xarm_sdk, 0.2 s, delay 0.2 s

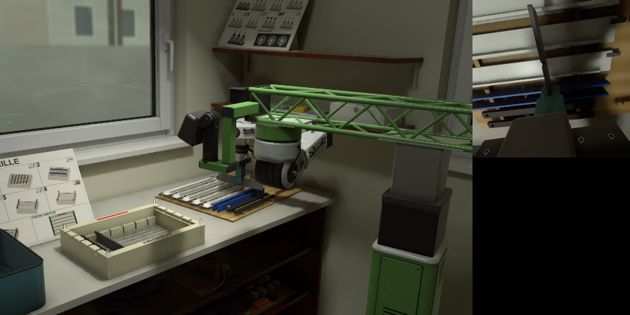R 692 -380 89, 0 -1 -100, -3 -100 1, 3. Base. Camera -322 1280 678, 51 -82 -25, -84 -54 3
arm.set_servo_cartesian([691.7, -379.9, 88.8, 179.5, 0.0, -1.6])
arm.set_gripper_position(29)
base.move(0.0, 0.0, 0.0)

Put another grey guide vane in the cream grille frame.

arm.set_servo_cartesian([698.8, -273.8, 102.8, 180.0, 0.2, -1.3])
arm.set_gripper_position(2)
